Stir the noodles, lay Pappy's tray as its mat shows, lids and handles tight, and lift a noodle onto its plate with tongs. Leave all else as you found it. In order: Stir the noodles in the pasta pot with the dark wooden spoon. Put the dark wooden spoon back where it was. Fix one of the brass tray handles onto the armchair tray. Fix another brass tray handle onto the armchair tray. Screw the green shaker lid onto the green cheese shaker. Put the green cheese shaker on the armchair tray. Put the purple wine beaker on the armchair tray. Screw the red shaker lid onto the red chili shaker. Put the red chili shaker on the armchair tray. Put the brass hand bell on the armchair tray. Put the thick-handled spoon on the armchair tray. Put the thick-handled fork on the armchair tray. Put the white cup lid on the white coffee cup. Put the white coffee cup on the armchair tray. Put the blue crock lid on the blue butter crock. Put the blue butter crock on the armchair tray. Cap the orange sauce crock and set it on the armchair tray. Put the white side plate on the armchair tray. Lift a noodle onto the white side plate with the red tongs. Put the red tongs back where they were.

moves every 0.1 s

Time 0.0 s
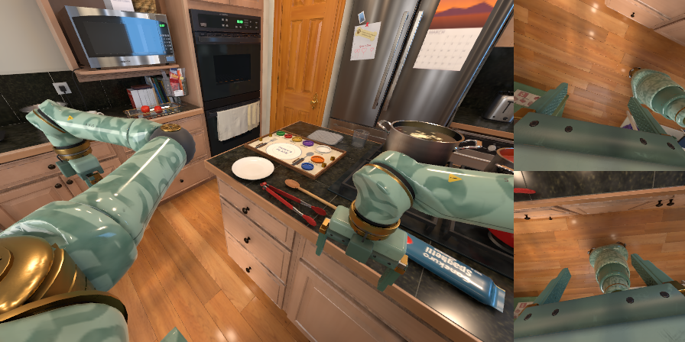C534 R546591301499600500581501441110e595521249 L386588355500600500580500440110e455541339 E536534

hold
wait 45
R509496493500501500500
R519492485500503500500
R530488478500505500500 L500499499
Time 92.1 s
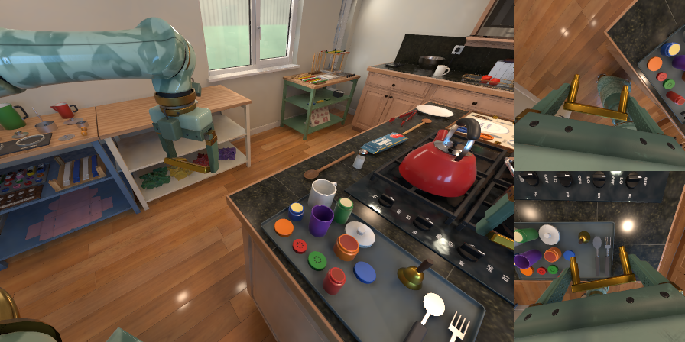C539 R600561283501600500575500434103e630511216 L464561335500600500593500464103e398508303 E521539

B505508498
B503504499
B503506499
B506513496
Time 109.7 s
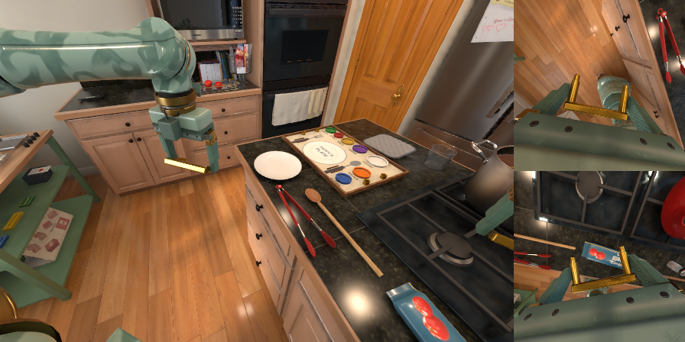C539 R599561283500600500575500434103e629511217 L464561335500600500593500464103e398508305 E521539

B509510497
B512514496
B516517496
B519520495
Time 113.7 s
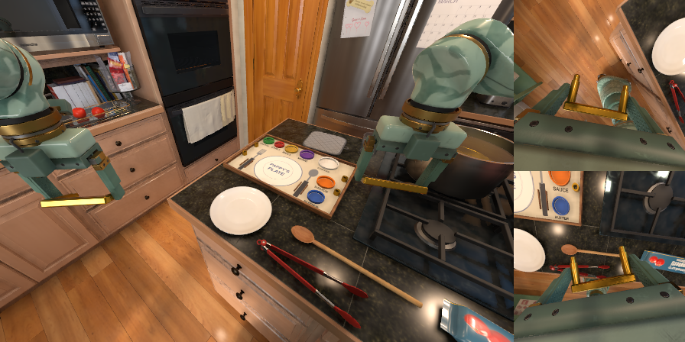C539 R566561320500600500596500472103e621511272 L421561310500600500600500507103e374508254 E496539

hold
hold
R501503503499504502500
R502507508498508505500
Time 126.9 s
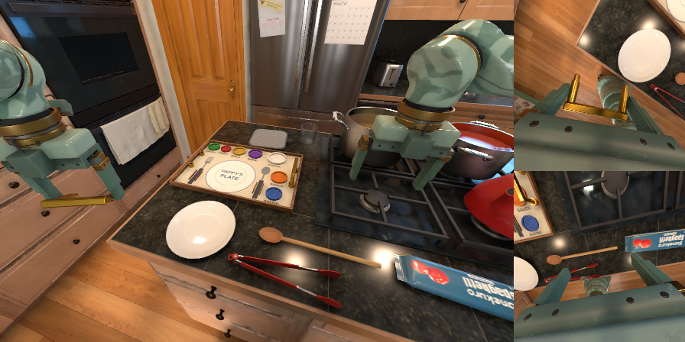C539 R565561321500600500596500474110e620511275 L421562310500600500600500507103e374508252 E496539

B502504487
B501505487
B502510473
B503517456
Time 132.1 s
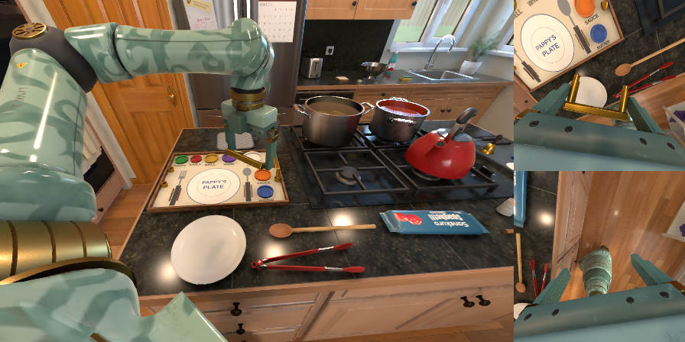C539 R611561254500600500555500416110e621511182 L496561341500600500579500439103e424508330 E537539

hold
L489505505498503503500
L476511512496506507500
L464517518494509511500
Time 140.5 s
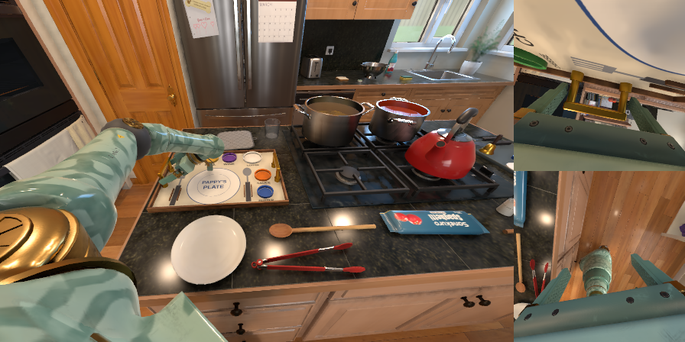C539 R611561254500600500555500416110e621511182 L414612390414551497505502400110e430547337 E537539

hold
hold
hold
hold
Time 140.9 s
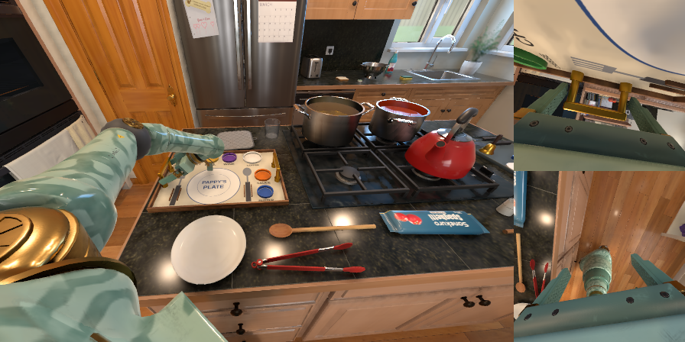C539 R611561254500600500555500416110e621511182 L414612390414551497505502400110e430547337 E537539

hold
hold
hold
hold
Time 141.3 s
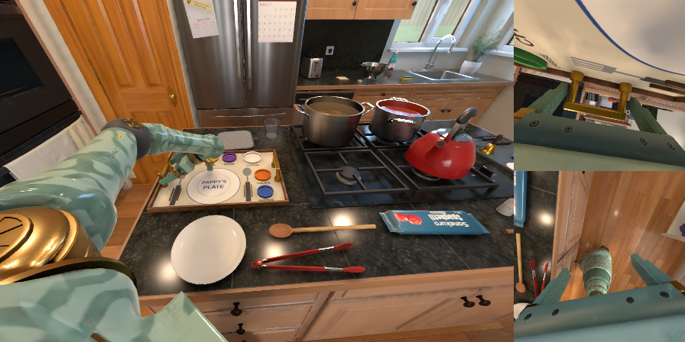C539 R611561254500600500555500416110e621511182 L414612390414551497505502400110e430547337 E537539

hold
hold
hold
hold
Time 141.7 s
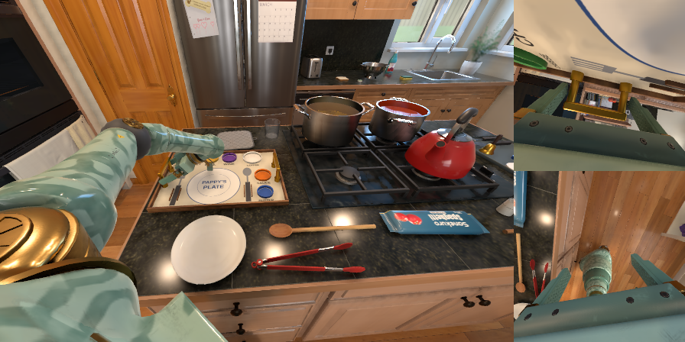C539 R611561254500600500555500416110e621511182 L414612390414551497505502400110e430547337 E537539

hold
hold
hold
hold
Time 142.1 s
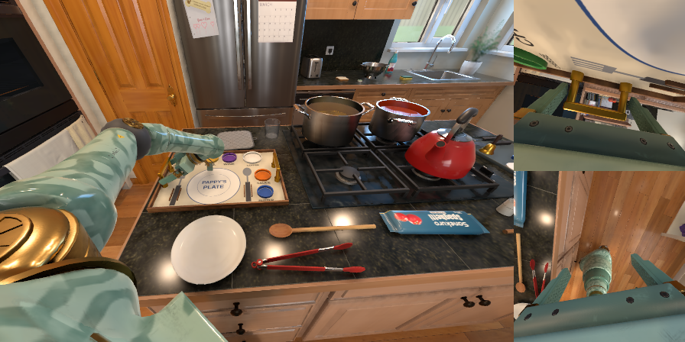C539 R611561254500600500555500416110e621511182 L414612390414551497505502400110e430547337 E537539

hold
hold
hold
L509494500
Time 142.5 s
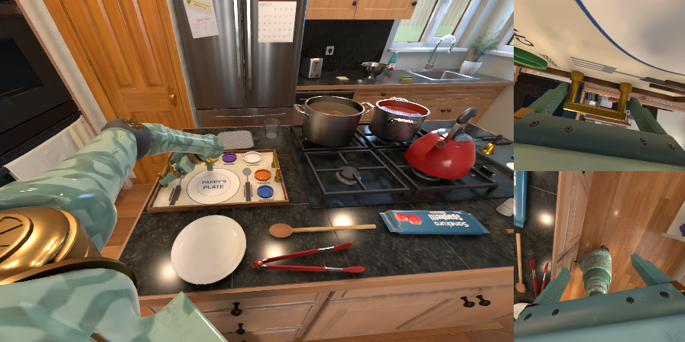C539 R611561254500600500555500416110e621511182 L414612390414551497505502400110e430547337 E537539

L518489500
L526485494502498497500
L529483487503494493500
L531481481505491490500
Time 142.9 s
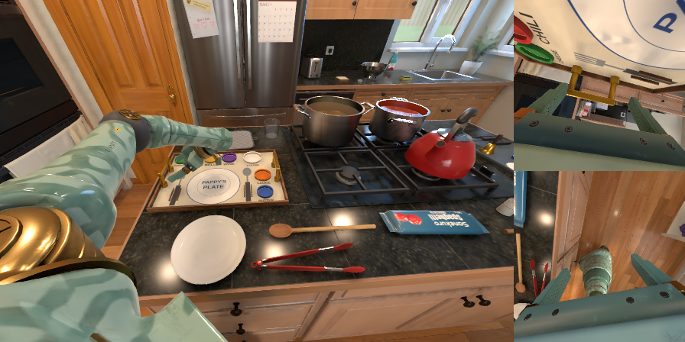C539 R611561254500600500555500416110e621511182 L425605386418557494510504401110e431542338 E537539

L533479477506489488500
L535479474507489487500
L536479474507489486500
L536479474506488486500
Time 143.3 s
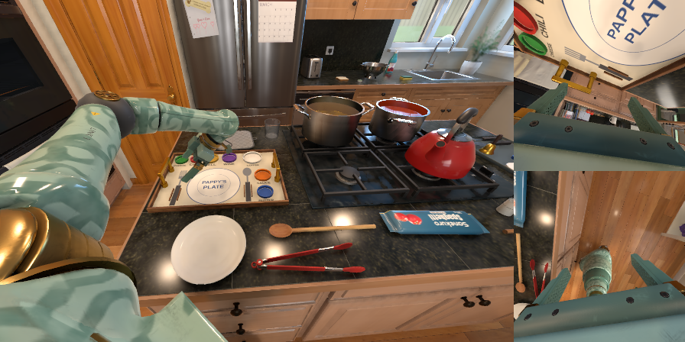C539 R611561254500600500555500416110e621511182 L440596376431572490526511404110e426533336 E537539

L536478474506488486500
L537478474506488487500
L537478475506488487500
L537477475506488486500
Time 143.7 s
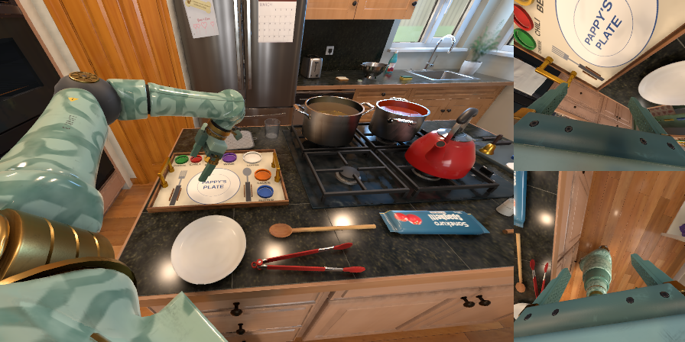C539 R611561254500600500555500416110e621511182 L455587366448585487543513411110e424525335 E537539

L537477475506488486500
L537477475506488486500
L537477475507488486500
L537477476507488487500
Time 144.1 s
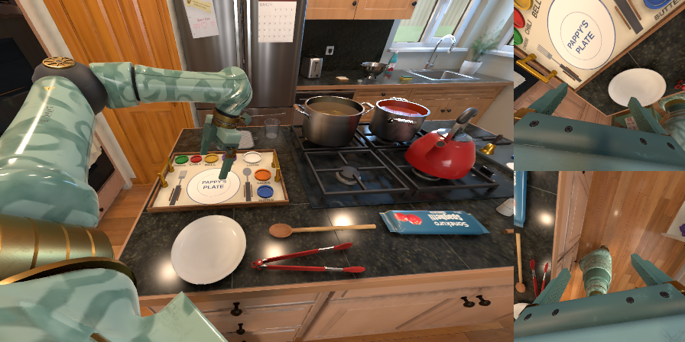C539 R611561254500600500555500416110e621511182 L470577356468594490559512420110e421519332 E537539

L537476476506488486500
L537476477506488486500
L537476477506489486500
L535477478506489487500
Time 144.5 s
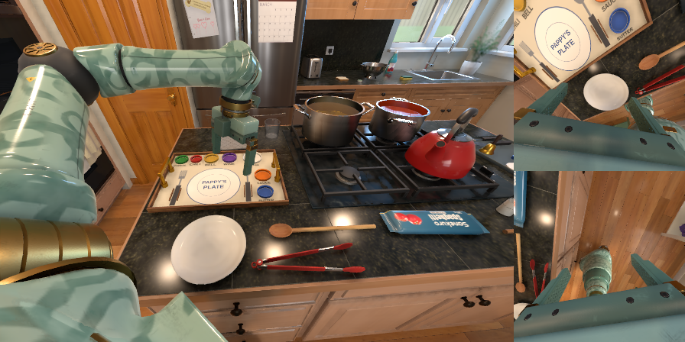C539 R611561254500600500555500416110e621511182 L485567346488599495573506432110e421514331 E537539

L532479480505490488500
L525484485504493491500
L517489490503495494500
L508494495501497496500
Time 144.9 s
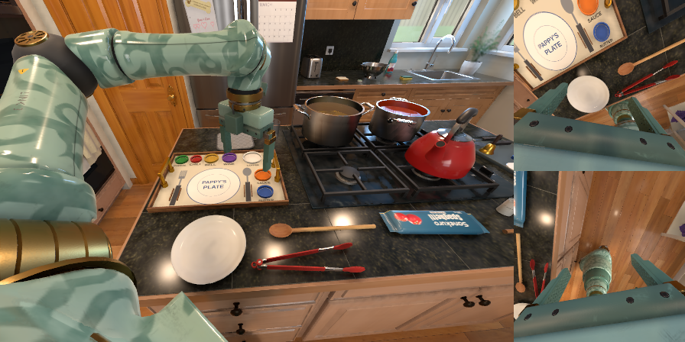C539 R611561254500600500555500416110e621511182 L495561340499600500580501440110e423511330 E537539

L502498498500499498500
hold
hold
hold
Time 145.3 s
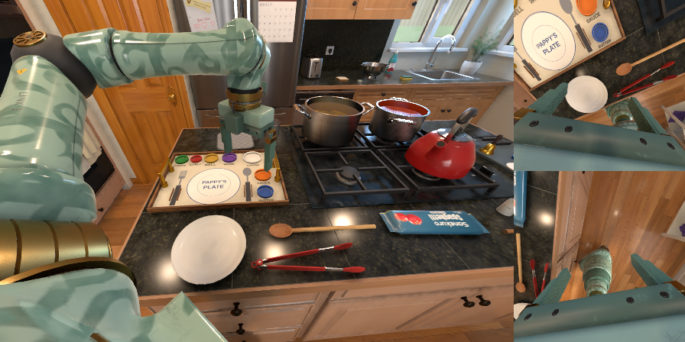C539 R611561254500600500555500416110e621511182 L495561340500600500580500440110e422511330 E537539

B502496504
B505488513
B509478525
B514469536
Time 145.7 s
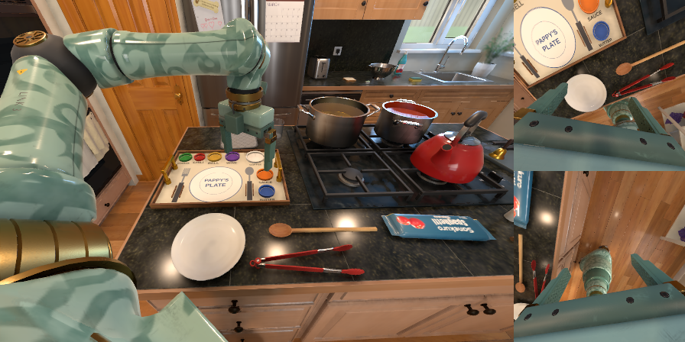C539 R612561254500600500555500416110e620511181 L495561340500600500580500440110e423511332 E537539

B518460547
B522452556
B525446563
B527442568
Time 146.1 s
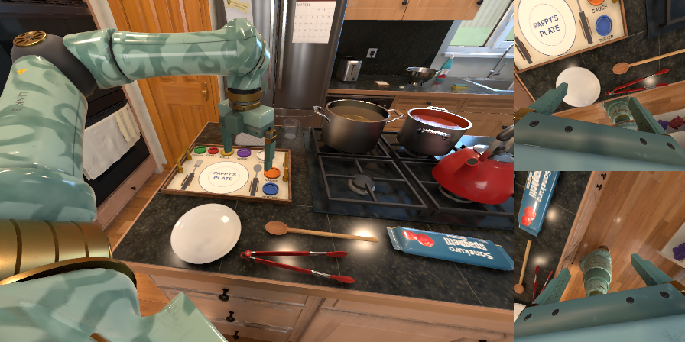C539 R611561254500600500555500416110e617511180 L495561340500600500580500440110e422511333 E537539

B529439572
B530437574
B531437574
B530438572
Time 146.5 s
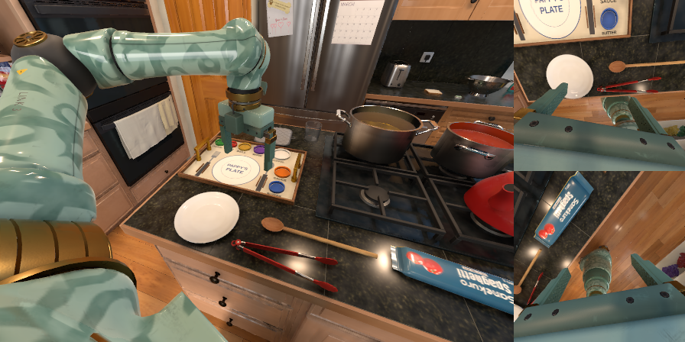C539 R611561254500600500555500416110e617511180 L495561340500600500580500440110e422511333 E537539

B528442568
B524447562
B521454554
B518461545
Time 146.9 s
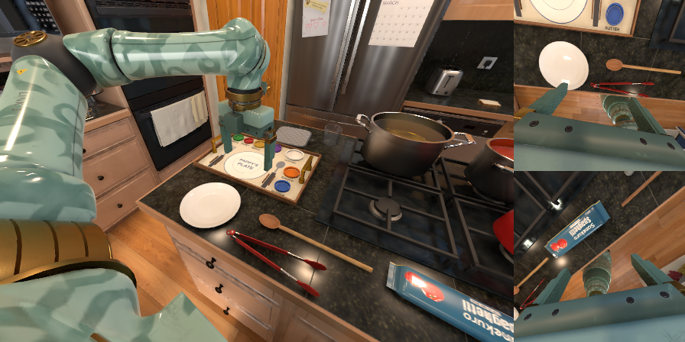C539 R611561254500600500555500416110e618511181 L495561340500600500580500440110e422511332 E537539

B514469535
B509478525
B504489513
B501495504
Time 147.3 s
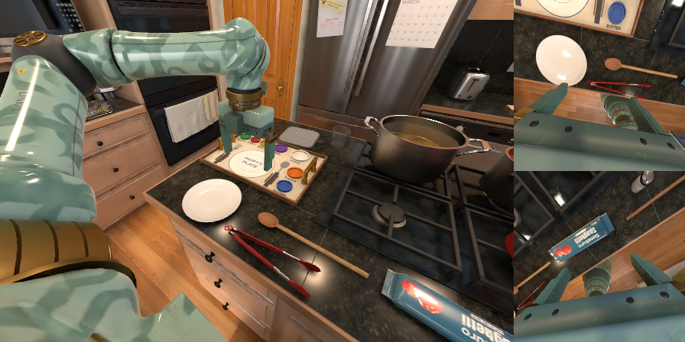C539 R611562254500600500555500416110e621511182 L494561340500600500580500440110e422511330 E537539

B500493501
B499486504
B499477506
B499469508
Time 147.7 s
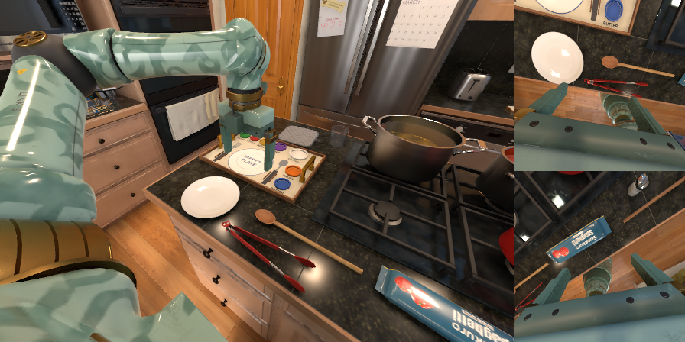C539 R611561254500600500555500416110e620511183 L495561340500600500580500440110e421511331 E537539

B500463510
B499457512
B499452513
B499448514
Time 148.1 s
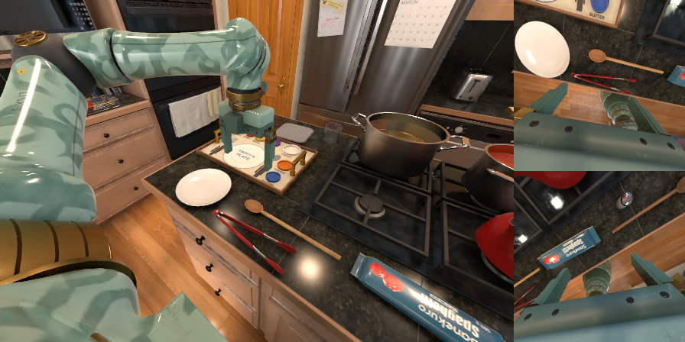C539 R611561254500600500555500416110e619511183 L495561340500600500580500440110e421511332 E537539

B500444515
B499442516
B499442516
B499441516
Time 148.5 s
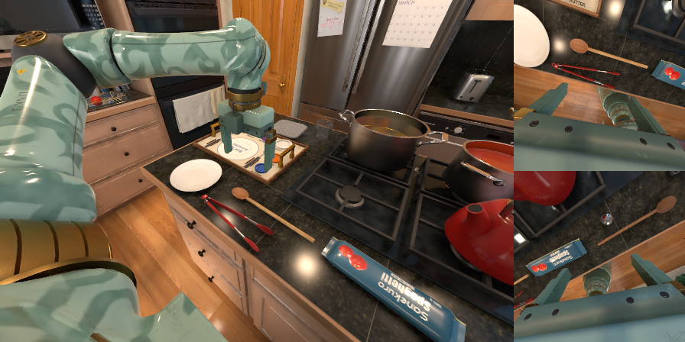C539 R611561254500600500555500416110e619511183 L495561340500600500580500440110e421511333 E537539

B499442516
B499445515
B499448514
B500452513
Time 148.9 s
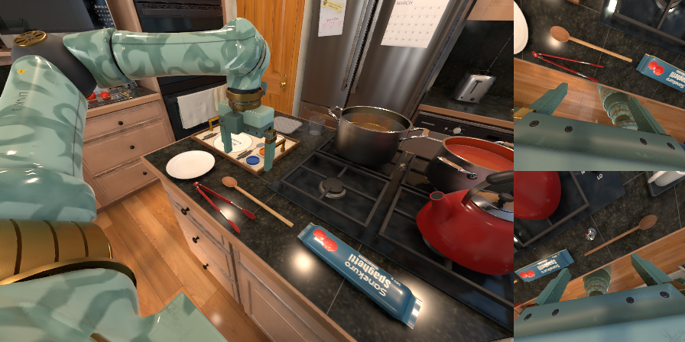C539 R611561254500600500555500416110e619511183 L495561340500600500580500440110e421511332 E537539

B500457511
B499463510
B499469508
B499477506
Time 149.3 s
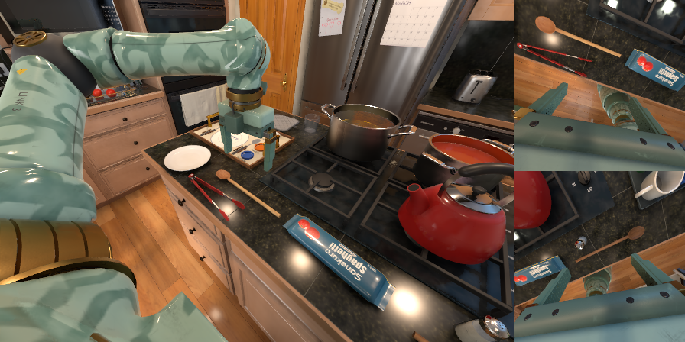C539 R611562254500600500555500416110e620511183 L495561340500600500580500440110e421511331 E537539

B500485504
B500492502
B500496501
B499493501
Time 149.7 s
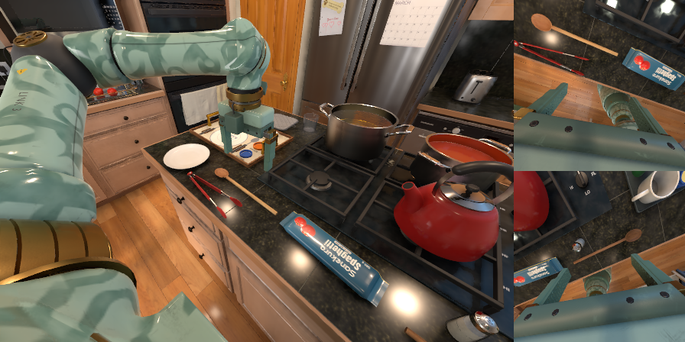C539 R611561254500600500555500416110e621511182 L495561340500600500580500440110e422511330 E537539

B497487503
B496479505
B495473506
B494467507
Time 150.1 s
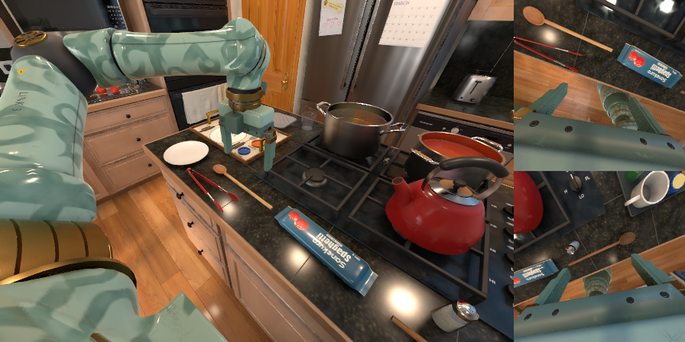C539 R611561254500600500555500416110e620511183 L495561340500600500580500440110e421511332 E537539

B493462508
L500499499 B492457509
B492453509
B491450510
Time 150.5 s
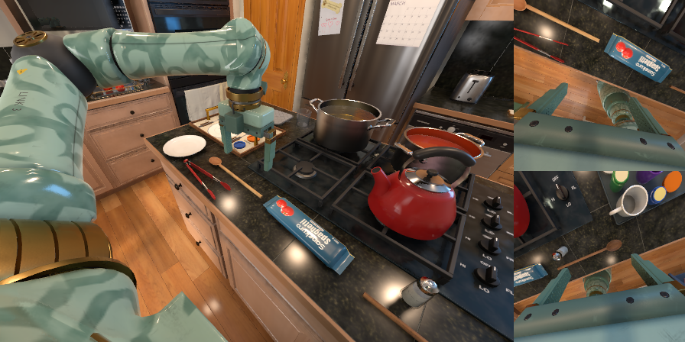C539 R611561254500600500555500416110e622511182 L495561340500600500580500440110e423511330 E537539

B491449511
B491447511
B491446511
B490447511
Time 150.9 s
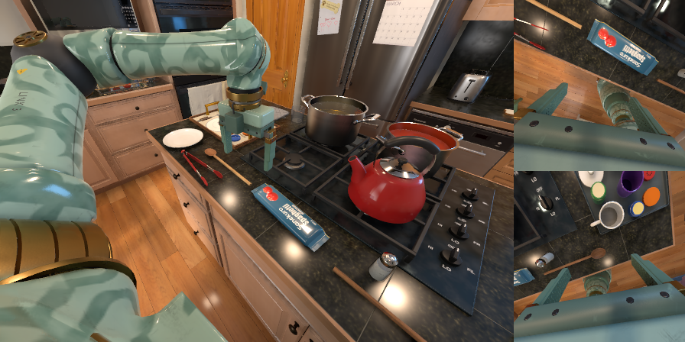C539 R611561254500600500555500416110e619511184 L495561340500600500580500440110e421511333 E537539

B491449511
B491451510
B492454509
B492457509
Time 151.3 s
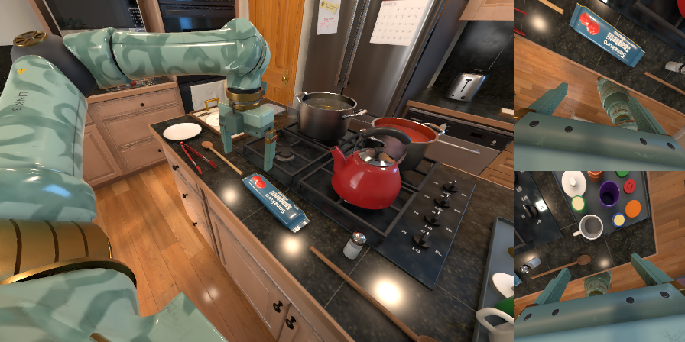C539 R611561254500600500555500416110e620511184 L495561340500600500580500440110e421511332 E537539

B493462508
B494468507
B496474505
B497480504
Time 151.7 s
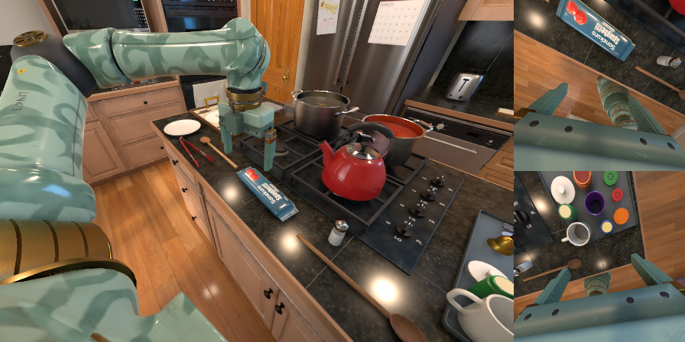C539 R611561254500600500555500416110e621511183 L495561340500600500580500440110e422511331 E537539

B498486503
hold
hold
hold
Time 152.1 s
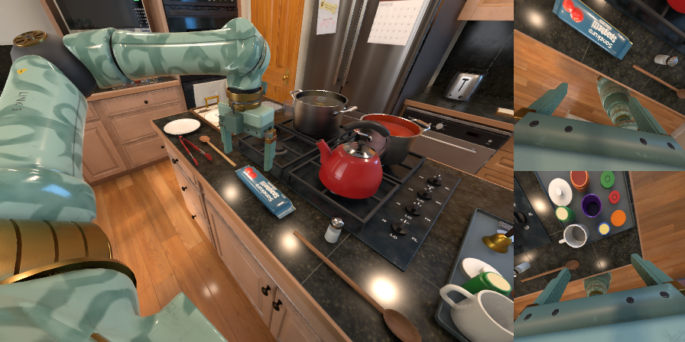C539 R611561254500600500555500416110e621511182 L495561340500600500580500440110e422511330 E537539

hold
hold
hold
E493500
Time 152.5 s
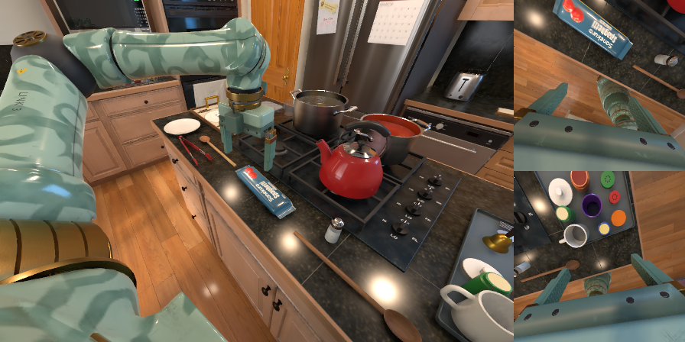C539 R611561254500600500555500416110e621511182 L495561340500600500580500440110e422511330 E537539

E470500
E437500
E403500
E378500
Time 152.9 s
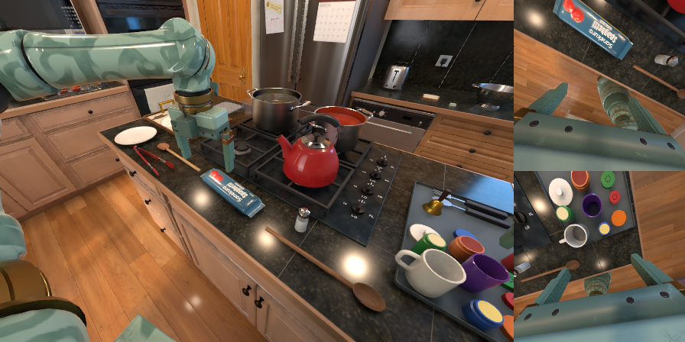C539 R600561282500600500575500434110e628511216 L465561335500600500593500463110e398511306 E522539

E370500
E379500
E404500
E440500
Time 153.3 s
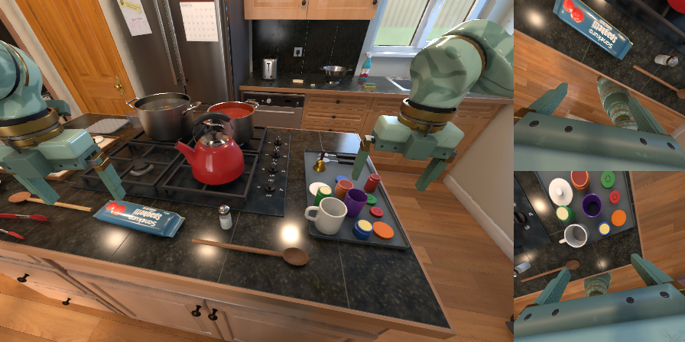C539 R562561323500600500597500476110e618511277 L418561306500600500599500511110e372511249 E494539

hold
hold
hold
hold
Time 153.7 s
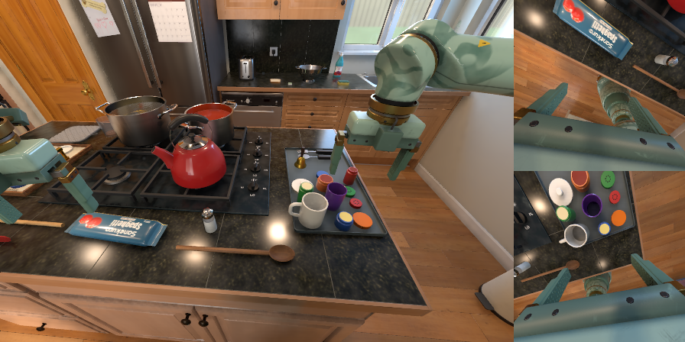C539 R556561327500600500599500483110e615511285 L413561300500600500599500517110e371511241 E490539

hold
hold
hold
hold
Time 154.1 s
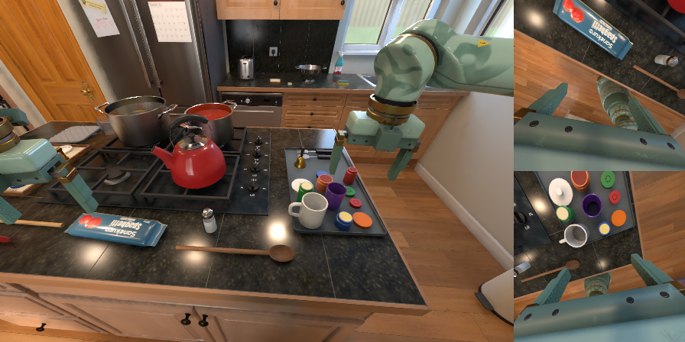C539 R556561327500600500599500483110e615511285 L413561300500600500598500517110e371511241 E490539

hold
hold
hold
R505506507500501500460
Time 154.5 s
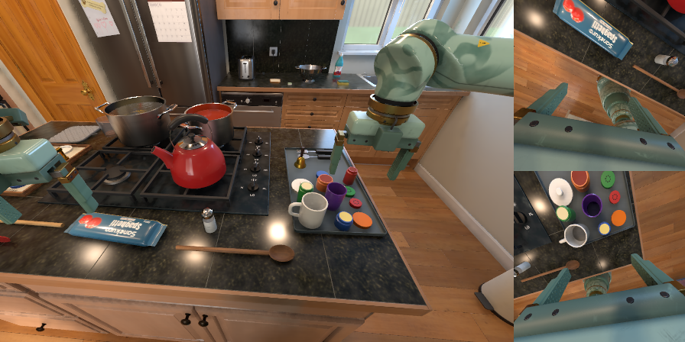C539 R556562327500600500599500483110e615511285 L413561300500600500598500517110e371511241 E490539

R510513516500503500460
R516521525500505500467
R520526531500506500500
R522528534500507500500
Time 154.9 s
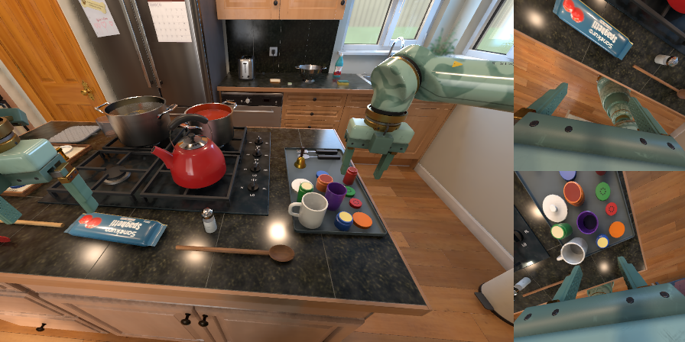C539 R563571338500600499597500476066e614515287 L413561300500600500599500517110e371511241 E490539

R523528535501507500500
R523529535501507499500
R523529535501507499500
R522528535501507500500
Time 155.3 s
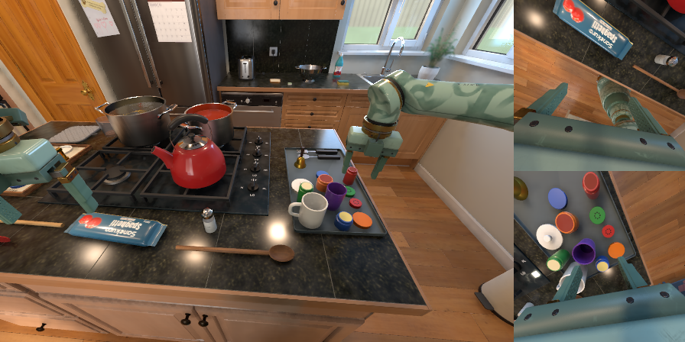C539 R571581351500600499594499467066e612520292 L413561300500600500598500517110e371511241 E490539

R522528535501507500500
R520526533501506500500
R518523529501505500500
R514517522501504499500
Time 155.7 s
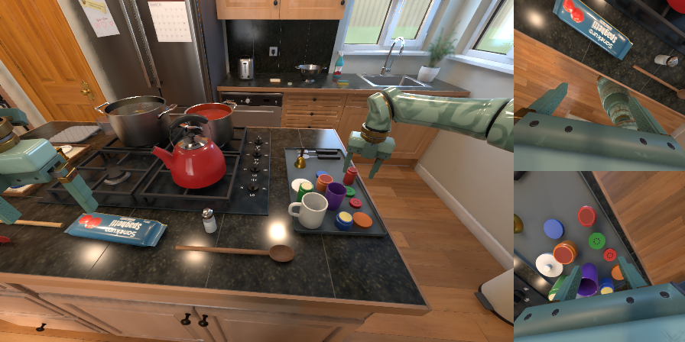C539 R580594366500600499591500458066e605526298 L413561300500600500598500517110e371511240 E490539

R509511514501503499500
R504505507
hold
hold
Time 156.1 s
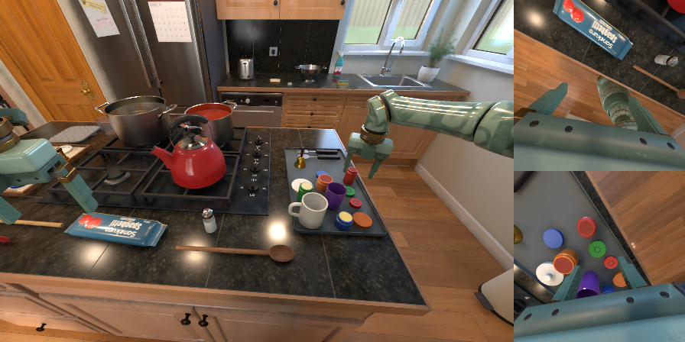C539 R582596369500600500590500456066e603528301 L413561300500600500598500517110e371511241 E490539

R500499500
hold
hold
hold
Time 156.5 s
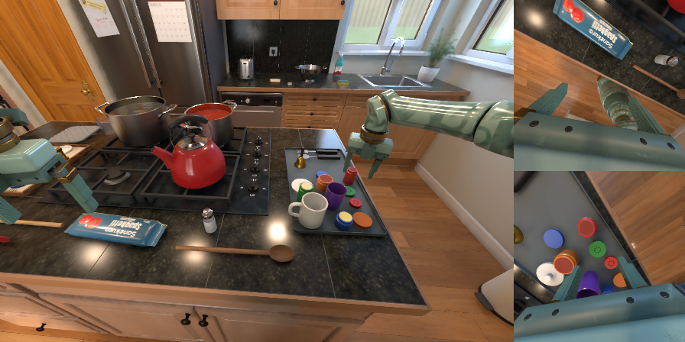C539 R582596369500600500590500456066e603528301 L413561300500600500598500517110e371511241 E490539

hold
R500511502
R499523505
R500535504
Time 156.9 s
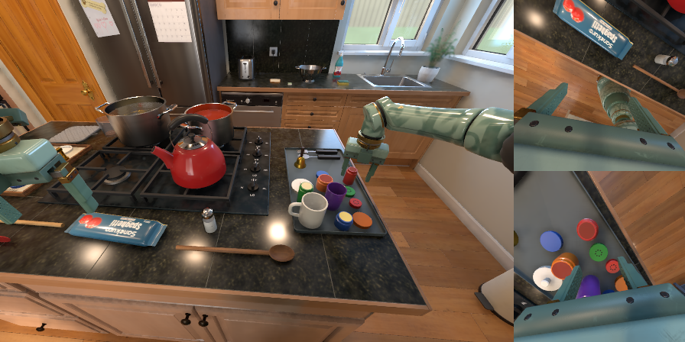C539 R581602370500600500590500456066e601530302 L413561300500600500599500517110e371511241 E490539

R500540501
R500536499
R500527499
R500519500
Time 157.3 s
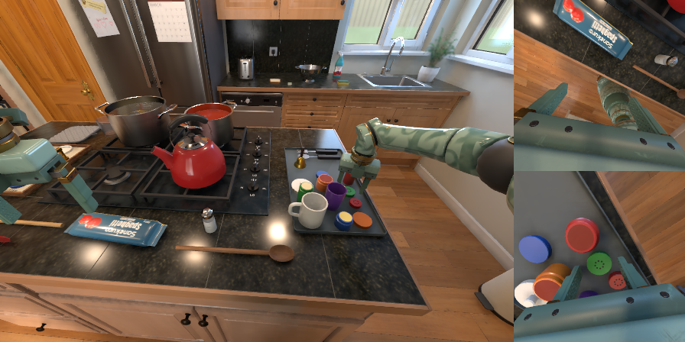C539 R581616370500600500590500456066e599538304 L413561300500600500599500517110e371511241 E490539

R500515500
R500508500
R500503499
hold
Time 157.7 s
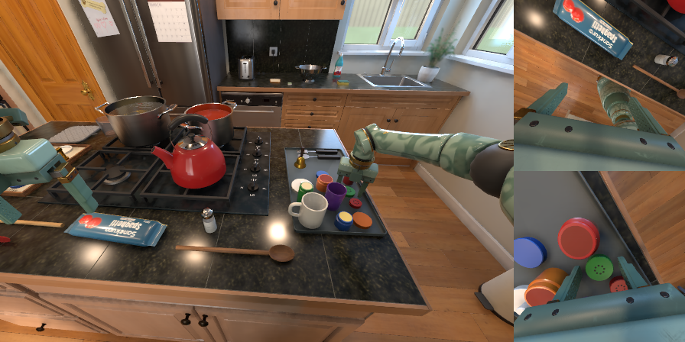C539 R581619371500600500590500456066e598541304 L413561300500600500598500517110e371511241 E490539

R500499499500500500460
R500499499500500500460
R500499500500500500460
R500499500500500500490
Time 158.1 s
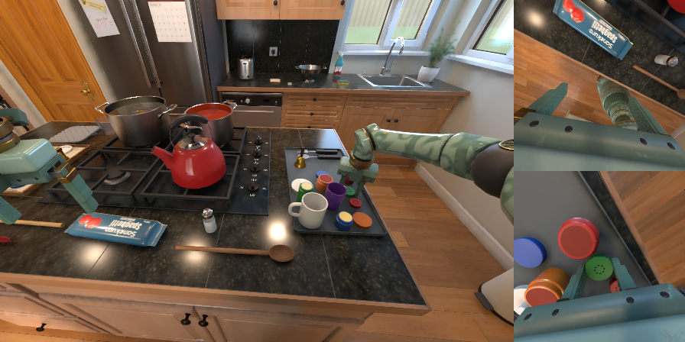C539 R581619370500600500590500456046e599541304 L413561300500600500598500517110e371511241 E490539

R500500500500500500490
R500500499500500500490
hold
hold
